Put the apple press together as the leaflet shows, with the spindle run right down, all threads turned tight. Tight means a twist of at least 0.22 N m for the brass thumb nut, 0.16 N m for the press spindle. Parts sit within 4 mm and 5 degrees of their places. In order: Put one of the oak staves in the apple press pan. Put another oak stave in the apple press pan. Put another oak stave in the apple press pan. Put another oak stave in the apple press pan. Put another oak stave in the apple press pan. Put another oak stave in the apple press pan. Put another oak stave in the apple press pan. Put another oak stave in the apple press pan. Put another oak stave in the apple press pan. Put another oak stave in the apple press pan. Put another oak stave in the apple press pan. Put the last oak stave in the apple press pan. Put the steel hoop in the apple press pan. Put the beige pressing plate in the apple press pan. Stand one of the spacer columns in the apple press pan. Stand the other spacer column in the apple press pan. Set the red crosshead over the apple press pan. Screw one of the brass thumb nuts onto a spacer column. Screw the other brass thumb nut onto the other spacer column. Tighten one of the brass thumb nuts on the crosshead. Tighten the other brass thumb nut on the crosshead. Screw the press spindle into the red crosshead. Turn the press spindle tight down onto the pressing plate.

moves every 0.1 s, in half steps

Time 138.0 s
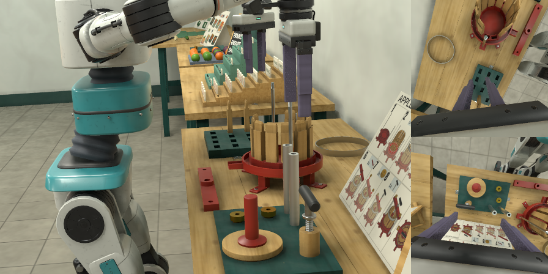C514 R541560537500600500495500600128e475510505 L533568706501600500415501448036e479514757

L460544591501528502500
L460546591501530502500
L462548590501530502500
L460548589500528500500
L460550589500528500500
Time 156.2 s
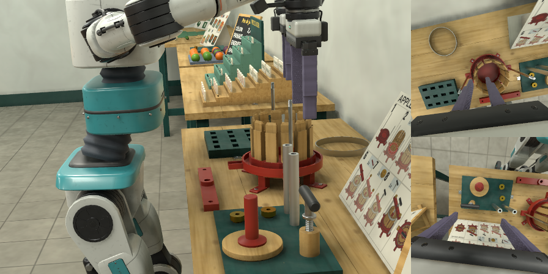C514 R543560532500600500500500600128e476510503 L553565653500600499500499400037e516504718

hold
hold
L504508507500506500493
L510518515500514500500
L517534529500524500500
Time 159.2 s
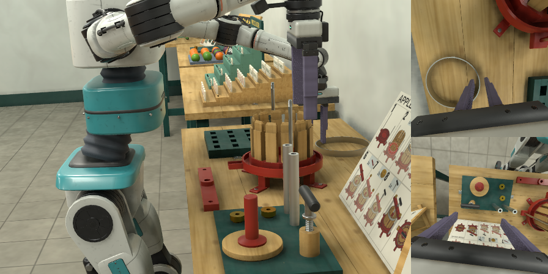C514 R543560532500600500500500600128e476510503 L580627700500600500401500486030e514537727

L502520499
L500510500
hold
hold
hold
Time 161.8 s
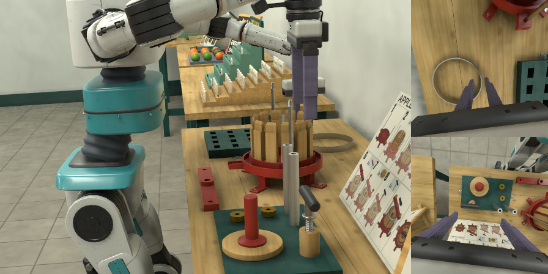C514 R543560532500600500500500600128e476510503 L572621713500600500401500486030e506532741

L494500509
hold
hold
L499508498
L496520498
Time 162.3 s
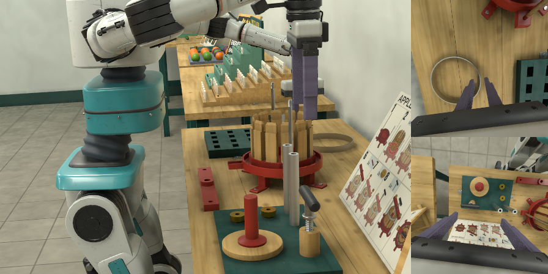C514 R543560532500600500500500600128e476510503 L571622714500600500401500486030e505532742

L497532499
L499538498
L500530500
L500520500
L500510500
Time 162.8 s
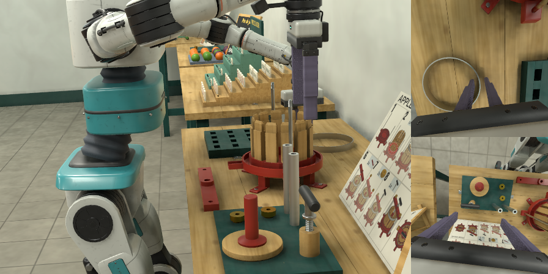C514 R543560532500600500500500600128e476510503 L571630713500600500401500486030e506536740

hold
hold
L500500500500500500470
hold
hold
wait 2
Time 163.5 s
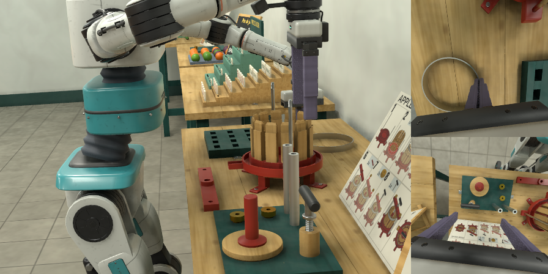C514 R543560532500600500500500600128e476510503 L571630713500600500401500486003e506536740

hold
L500498500
L500486500
L499470496
L499448477
L498430453
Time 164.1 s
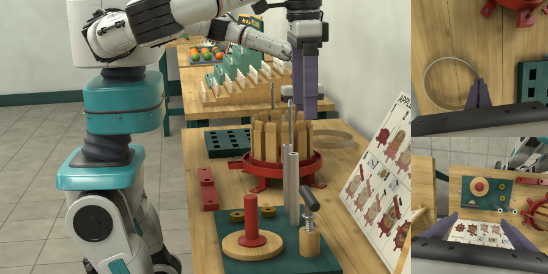C514 R543560532500600500500500600128e476510503 L571624711499600500401499486003e506533741

L497422437
L495422424
L495424420
L495424420
L492426419
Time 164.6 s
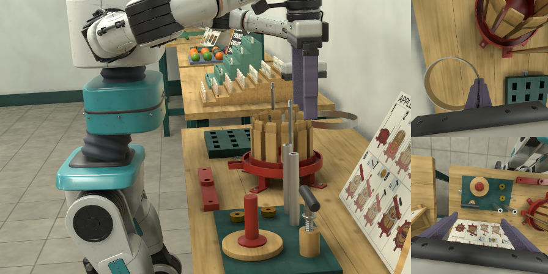C514 R543560532500600500500500600128e476510503 L569602691499600500401500486003e510525736

L489428418e518464469
L484430417e517460467
L474432417
L464438416
L453446418
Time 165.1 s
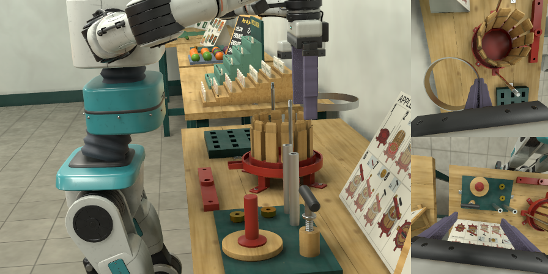C514 R543560532500600500500500600128e476510503 L563584668500600500401500486003e516515726

L441458422
L429468425
L419480432
L413488438
L416494443
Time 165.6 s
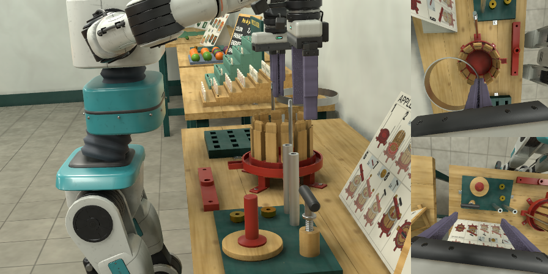C514 R543560532500600500500500600128e476510503 L542576648500600500401500486003e518510719

L422498448
L430506455
L440514463
L463522477e504500485
L486524490
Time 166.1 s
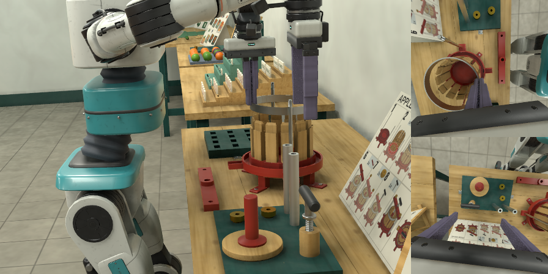C514 R543560532500600500500500600128e476510503 L525579637500600500401500486003e520510712

L499516498
L500504500499500498500
hold
hold
L503506501
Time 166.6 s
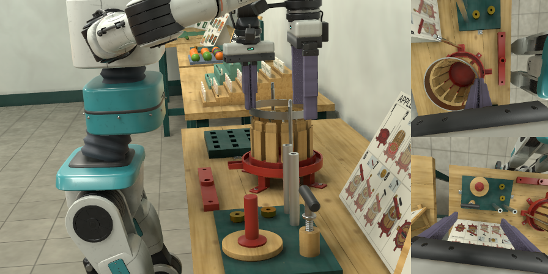C514 R543560532500600500500500600128e476510503 L524581637500600500401500486003e520511712

L503514501501500497500
L501516502
L500514500
L500512500501500502500
L503510501501500504500
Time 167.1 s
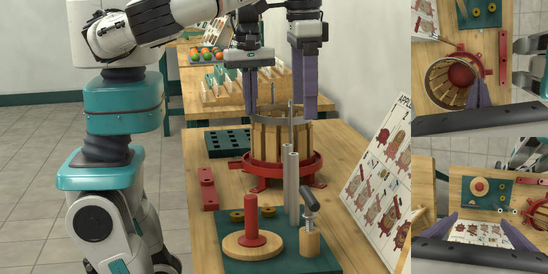C514 R543560532500600500500500600128e476510503 L525585637499600500401499486003e520513712

L503510501498500504500
L500508500499500503500
L500504500
hold
hold
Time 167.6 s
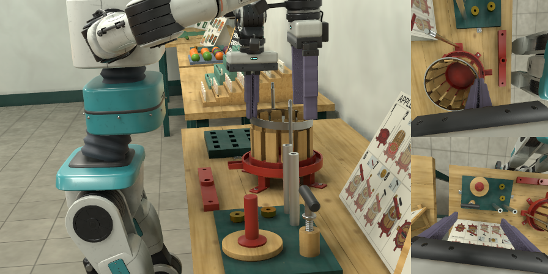C514 R543560532500600500500500600128e476510503 L525588637496600500401496486003e520515712

hold
R500500500500500500460 L500498500498500501522
R500500500500500500460
R500500500500500500460
hold
R500500500500500500460
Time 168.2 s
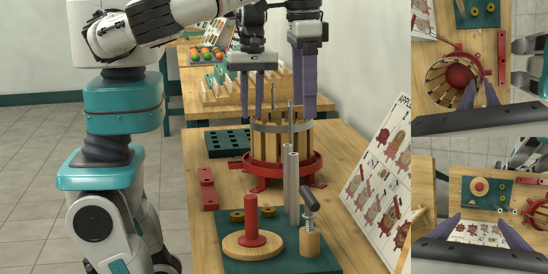C514 R543560532500600500500500600100e476510503 L525587637495600499401495486025e520515712

R500500500500500500460
R500500500500500500468
hold
hold
hold
R496504501 L500494500
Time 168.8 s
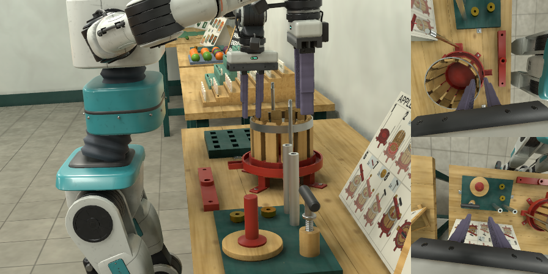C514 R543560532500600500500500600050e476510503 L525587637495600499401495486025e520515712

R490514499 L500482500
R478530496500498500500 L502466511
R461550492 L507454532502500499500
R450566493500498500500 L512450554
R442576493500496500500 L516456571500498500500
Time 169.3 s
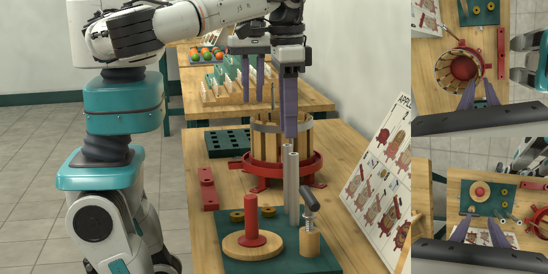C514 R534573530500600500499500600050e468515499 L527576646496600499401496486025e518510718

R440580492500496500500 L518462584500496500500
R440580492500496500500 L519462590502498499500
R441576491 L520462595502498499500
R447568492501498502500 L521464597502498499500
R458554494 L522470598502498499500e449494565
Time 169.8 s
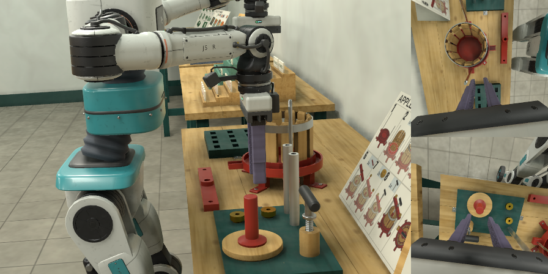C514 R518594528500600500496500600050e451523495 L533566672498600499401498484025e506508739

R472536497500498500500 L523476600502496499500e449496558
R484518498 L524480602e451502552
R494508499 L523482603502498499500
R500502500 L523486603502496499500
L523490603
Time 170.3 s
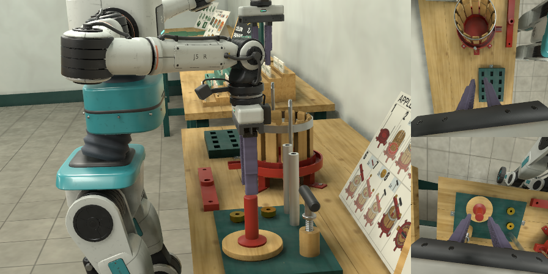C514 R515598528500600500495500600050e447523495 L539561700499600499402498480025e492510754

L523492603503498498500
L523494603503498498500
L522498598502498499500
L521500589502498499500
L517500573502498499500
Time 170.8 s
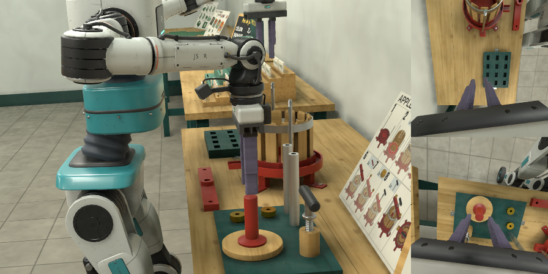C514 R515598528500600500495500600050e447523495 L545560727500600499402500479025e482513761

L510500548502498499500
L505500526
L503500508
hold
hold
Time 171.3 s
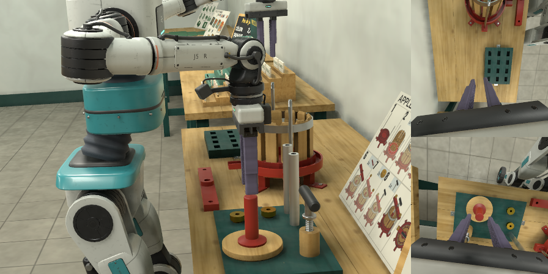C514 R515598528500600500495500600050e447523495 L546560732500600500402500478025e481514762

hold
R500508500
R500518500 L500500500
R500532500
R500542500
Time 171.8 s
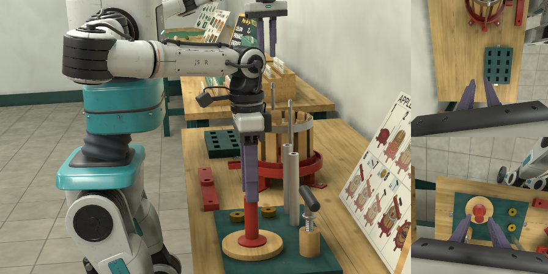C514 R515603528500600500495500600050e448523495 L546560732500600500402500478025e481514762

R500544500
R500538500
R500528500
R500518500
R500510500
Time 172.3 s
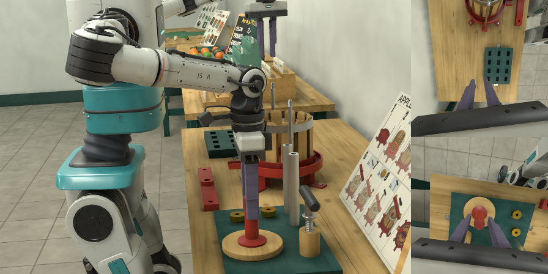C514 R515611528500600500495500600050e450524495 L546560732500600500402500478025e481514762

hold
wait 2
R500498500500500500460
R500498500500500500460
R500500500500500500460
hold
